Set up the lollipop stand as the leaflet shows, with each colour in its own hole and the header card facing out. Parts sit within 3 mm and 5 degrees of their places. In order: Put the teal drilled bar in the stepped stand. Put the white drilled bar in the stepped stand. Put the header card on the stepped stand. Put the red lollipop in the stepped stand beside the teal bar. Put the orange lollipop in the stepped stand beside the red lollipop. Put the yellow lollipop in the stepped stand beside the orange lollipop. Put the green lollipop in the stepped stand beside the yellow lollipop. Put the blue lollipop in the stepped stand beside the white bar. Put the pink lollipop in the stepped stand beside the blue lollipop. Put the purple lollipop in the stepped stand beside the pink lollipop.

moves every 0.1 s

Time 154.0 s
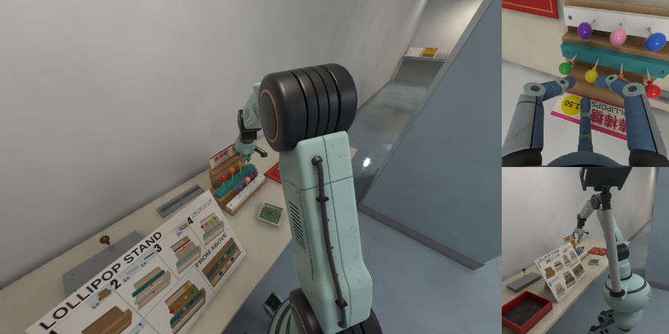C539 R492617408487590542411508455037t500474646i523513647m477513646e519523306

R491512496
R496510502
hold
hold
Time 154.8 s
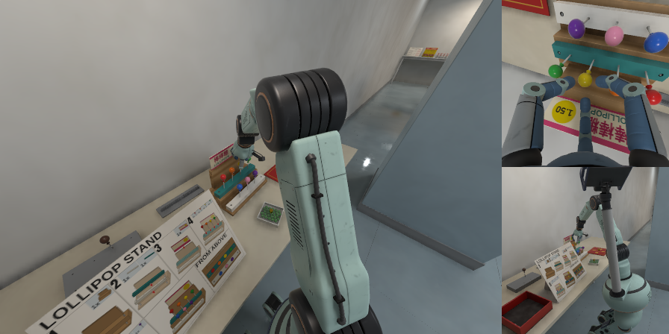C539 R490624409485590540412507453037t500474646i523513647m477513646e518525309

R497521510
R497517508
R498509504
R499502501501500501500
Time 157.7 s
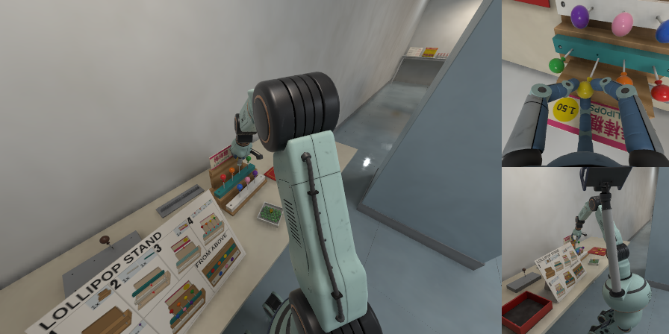C539 R488622412485590541412507453020t500481646i515509646m484509646e517526311

R500505499503500497500
R499505499504500497500
R499504499503500498500
R500504500
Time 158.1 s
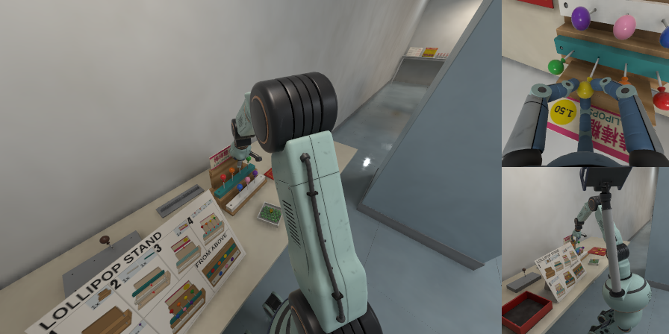C539 R487624411489589545412512453020t500481646i515509646m484509646e516526311

R501504500
R500504500
R500504499
R500505500
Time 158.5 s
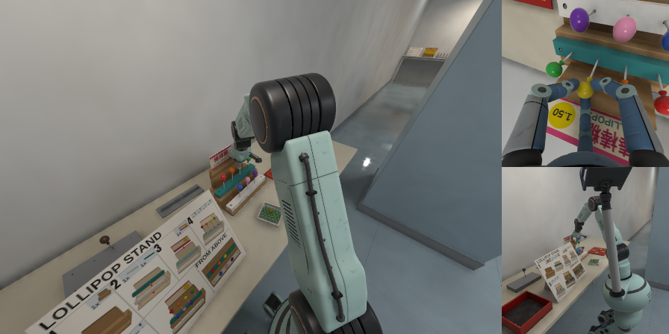C539 R487626411489589545412512454020t500481646i515509646m484509646e516527311

R501506500
R501506501500500499500
R501505501
R501504501499500499500
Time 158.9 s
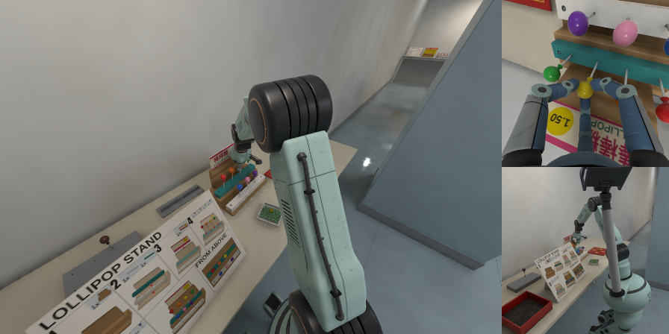C539 R488629412489589545412513454020t500481646i515509646m484509646e516528312

R501504500
R500504500
hold
hold
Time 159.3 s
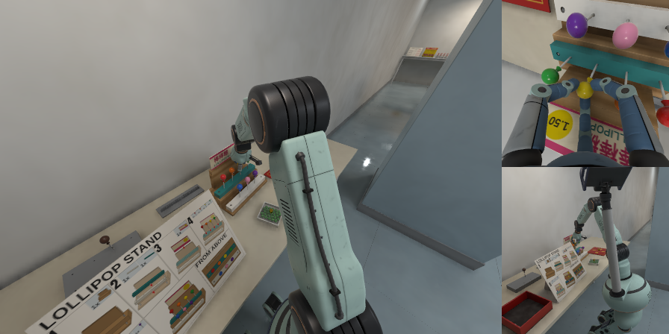C539 R488630412490589544412513453020t500481646i515509646m484509646e515528313

hold
R501500500
hold
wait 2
R500501499i488492494m514494493
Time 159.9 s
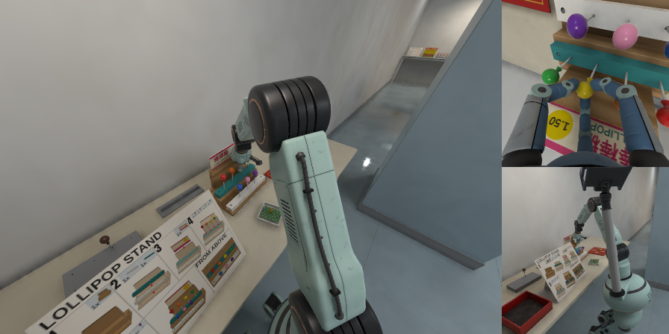C539 R488630412490589544412513453020t500481646i515509646m484509646e515528313

hold
R500501500
hold
hold
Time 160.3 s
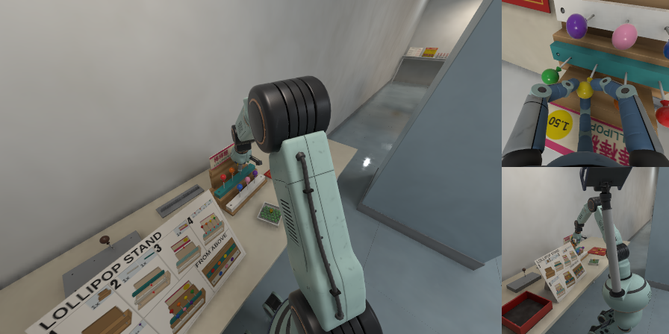C539 R488630412490589544412513453021t500481647i515509646m484509646e515528313

Rt500508497i491494495m510495495
Rt500503499i497498499m504498499
Rt500499500i501501500m499501500
Rt500497500i503502500m498502500
Rt500495500i504502500m496503500
Rt500493500i507504500m494504500
Rt500496500m496503500
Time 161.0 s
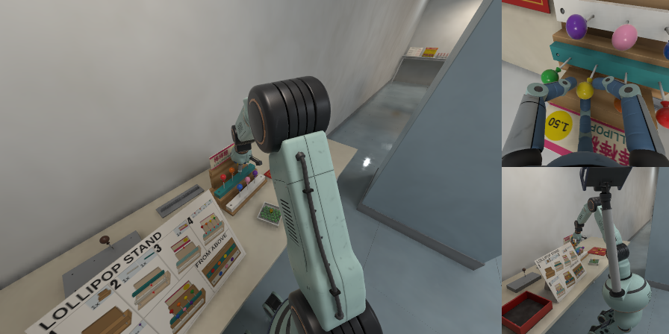C539 R488630411490589544412513453031t500475647i519511647m479512646e515528313

Rm498501500
R500498499
R501490496
R504481493
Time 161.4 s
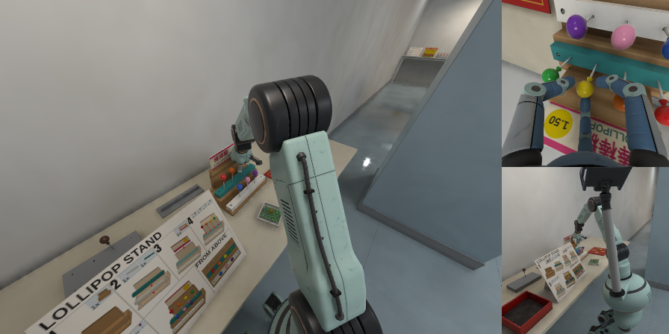C539 R488628411490589544412513453037t500473647i523514647m477513646e516527311

R511474496500502501500
R519472504499504502500
R523481515498505503500
R524492522498505504500
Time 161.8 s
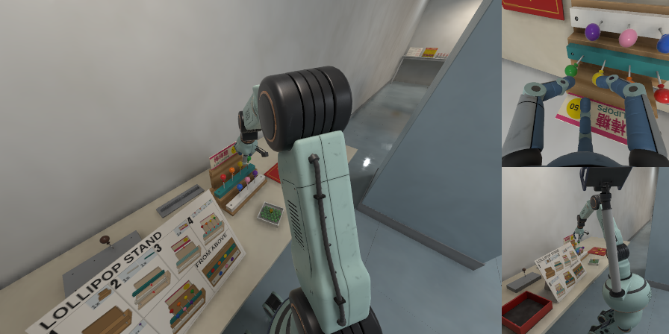C539 R496618413490589543410510458037t500473647i523514647m477513646e519524309

R515504519499503503500
R506511513
R500508506
R500504502
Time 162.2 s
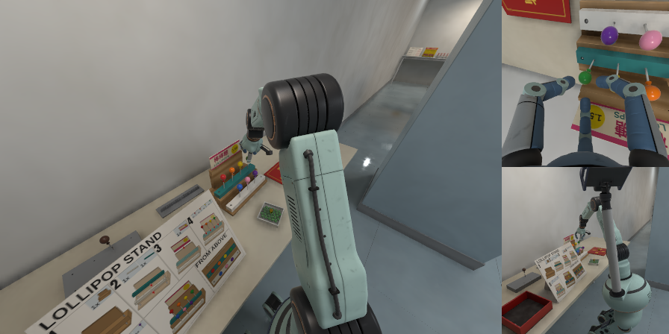C539 R500620418488590543409507460037t500473647i523514647m477513646e520527314

hold
hold
R498510505500501500500
R497521510
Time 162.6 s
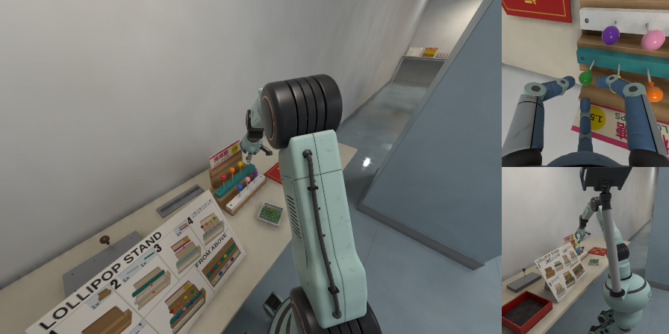C539 R499622420489590543408507461037t500473647i523514647m477513646e520528316

R497522511
R497517508
R498509504
hold
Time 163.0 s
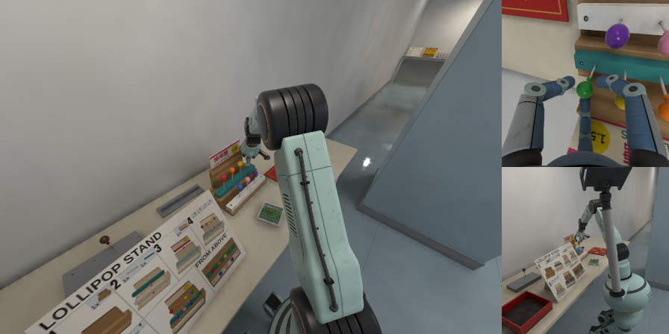C539 R498630423489590543408507461037t500473647i523514647m477513646e519532321

hold
hold
Rt500505500i496497500m504498500
hold
Rt500505500i496497500m504498500
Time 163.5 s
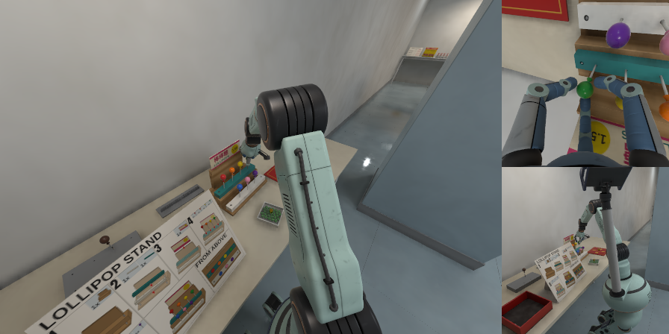C539 R498630423489590543408507461029t500478647i520511647m480511646e519532321

Rt500505500i495498500m504498500
Rt500505500i495498500m504498500
Rt500505500i495498500m504498500
Rt500502499i497498499m503498499
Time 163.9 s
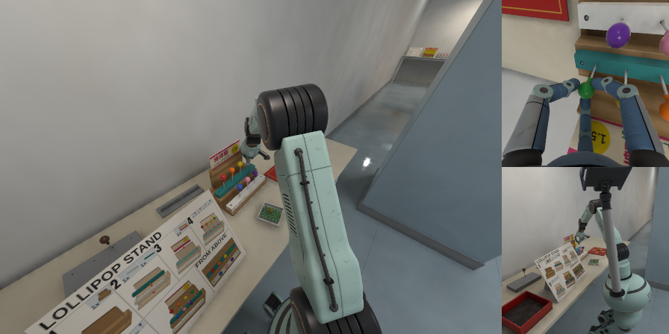C539 R498630423489590543408507461023t500482647i517510647m482510647e519532321

Rt500506497i493495496m508495496
Rt500510495i488492493m513492493
Rt500511494i487492492m514492492
hold
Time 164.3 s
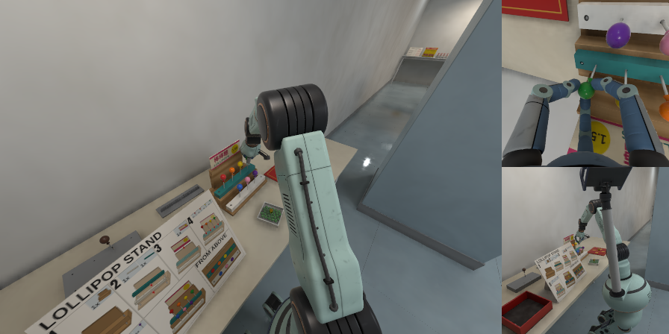C539 R498630423489590543408507461020t500483646i516509646m484509646e519532321

R500498500t500510495i487493493m513493493
R500493500
R500486500
R499484500500500499500
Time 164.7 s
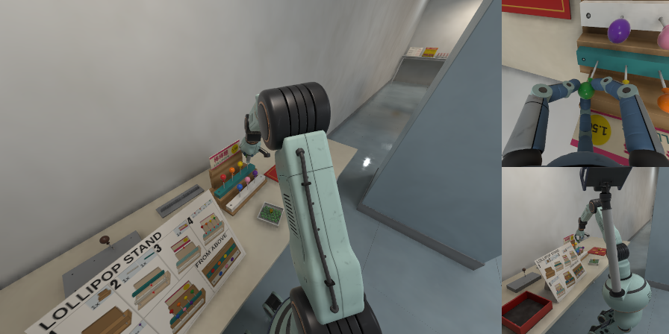C539 R498627423489589543408507461020t500483646i516509646m484509646e519531319

R495486501499500497500
R493490501498500496500
hold
hold
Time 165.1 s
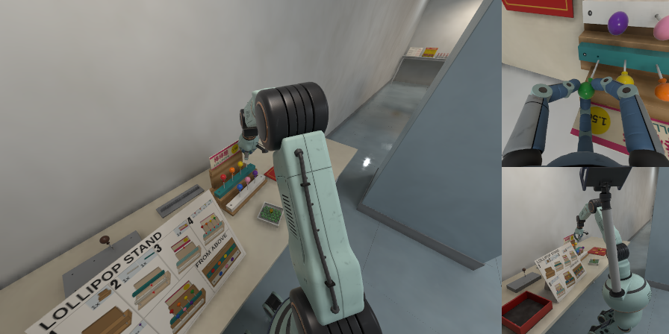C539 R497622423493591542409510461020t500483646i516509646m484509646e518531319

hold
hold
R500502501
R501504501501500499500
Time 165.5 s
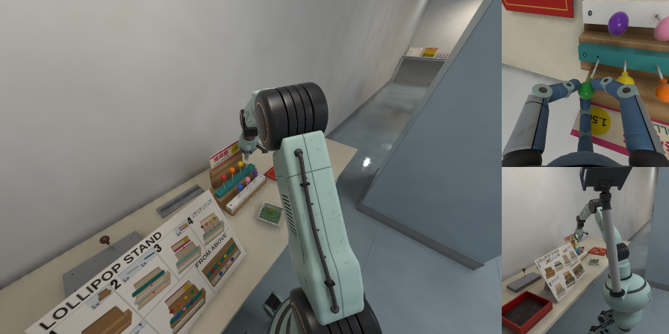C539 R497623424493591542409511461020t500483646i516509646m484509646e518531319

R501506501501500498500
R500505500500500498500
R500504500
R500504500
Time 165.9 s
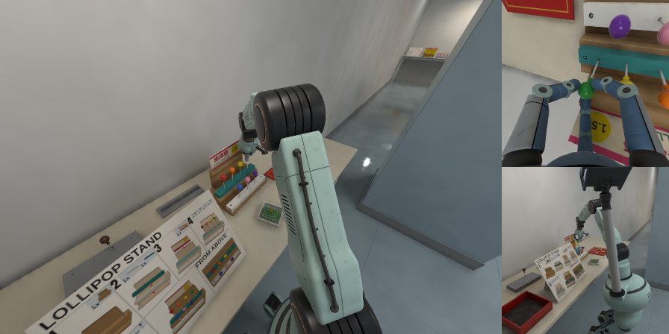C539 R497625424495591542409513461020t500483646i516509646m484509646e517532320

R500504500
R500504500
R500505500
R501505500
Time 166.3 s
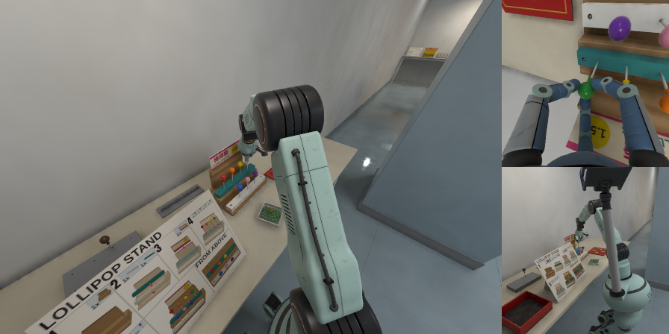C539 R497627424495591542409513461020t500483646i516509646m484509646e517533321

R501505501500500499500
R501505501
R501505501500500499500
R501505500
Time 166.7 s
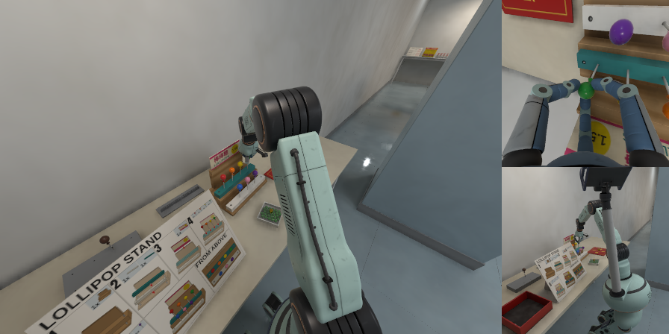C539 R497629424496591542409514461020t500483646i516509646m484509646e517534322

R500504500
R500503500
hold
hold
R500500500
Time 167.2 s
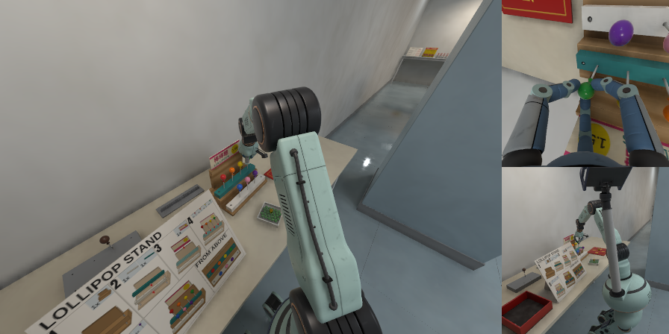C539 R497630424496591542409514461020t500483646i516509646m483509646e517534322

R500500500499500499500
hold
hold
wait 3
Rt500505498i493497497m507496497
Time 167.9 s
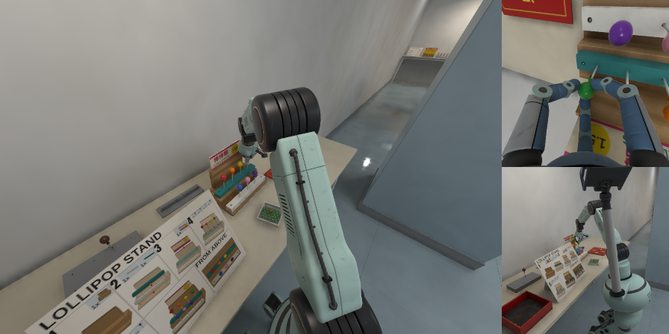C539 R497630424497591541409514461020t500483646i516509646m483509646e517534322

Rt500499500i499500500m501500500
Rt500498500i502501500m498501500
Rt500496500i504502500m497502500
Rt500489500i509505500m491505500
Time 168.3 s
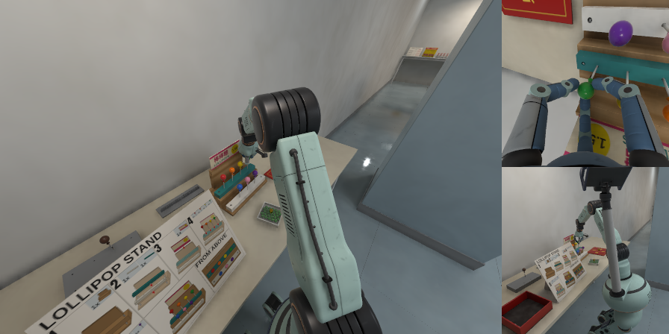C539 R497630424497591541409514461026t500480646i518511646m481510646e517534322

Rt500478500i519511500m481512500
Rt500481500m484510500
hold
Rt500496500
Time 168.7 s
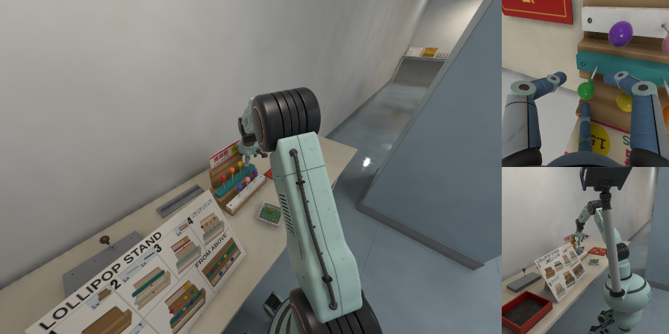C539 R497630424497591541409514461065t500458646i535521646m466519646e517534322

Ri502501500m496503500
R500495498m495503500
R500486494m495503501
R502475489499501500500
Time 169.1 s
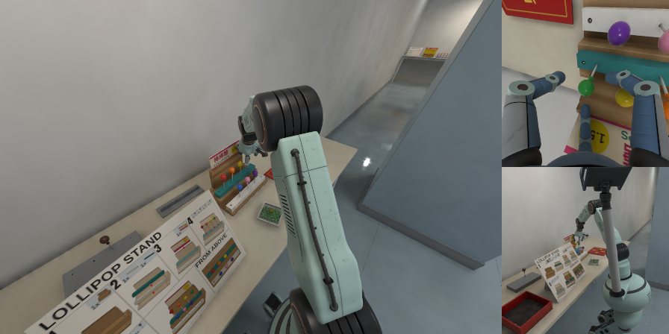C539 R497627423497591541409514461070t500457646i537521646m462522646e517533320

R504466484498503502500m500500501
R507461482496507504500m501499500
R509461483494510505500
R510462484493511506500
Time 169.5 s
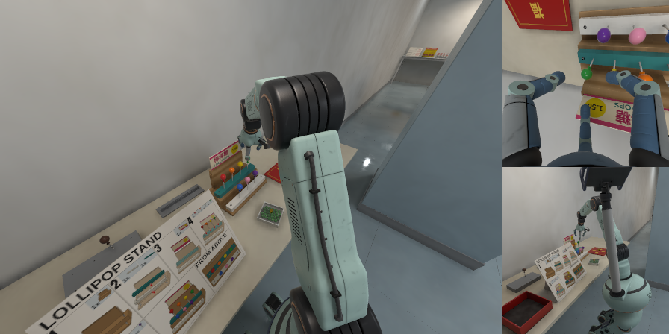C539 R500613416496592538406509467070t500457646i537521646m462522647e520526311

R510464485493511506500m501500500
R509469486494510505500
R508476489495508504500
R505484494496505503500
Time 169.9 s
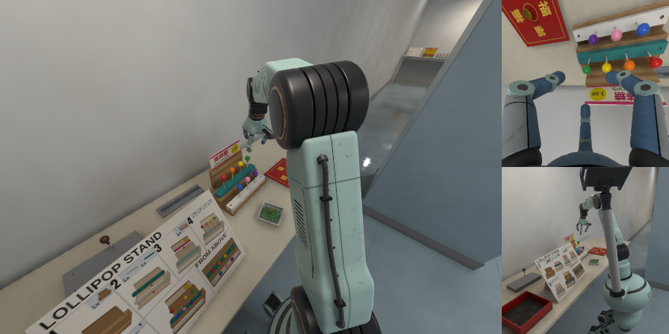C539 R504597409493595530401498484070t500457646i537521646m463522647e523522306

R502493498
hold
hold
hold
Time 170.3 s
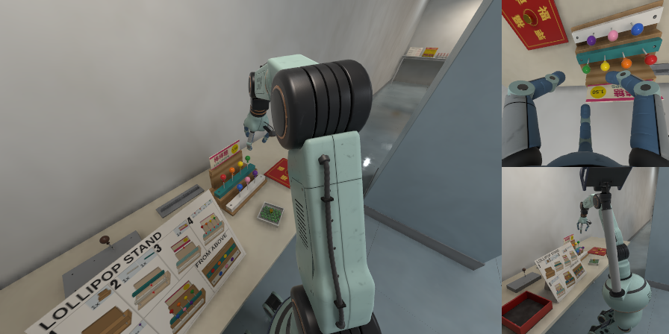C539 R505595408493596528401497485070t500457646i537521646m463522647e523522306

hold
hold
hold
hold
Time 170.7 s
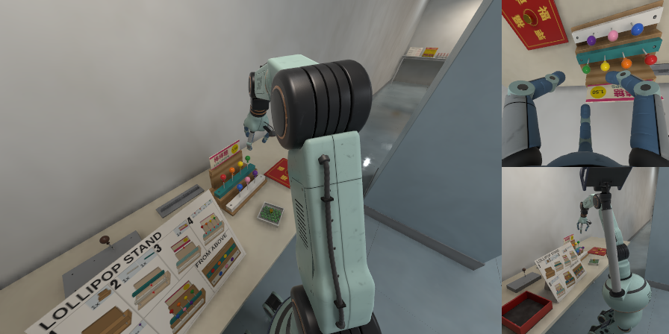C539 R505595408493596528401497485070t500457646i537521646m463522647e523522306

hold
hold
hold
hold
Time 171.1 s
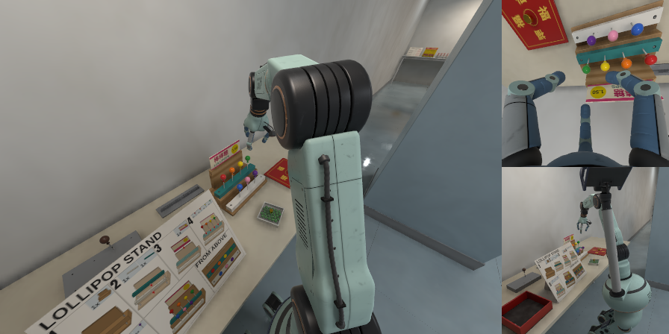C539 R505595408493596528401497485070t500457646i537521646m463522647e523522306

done
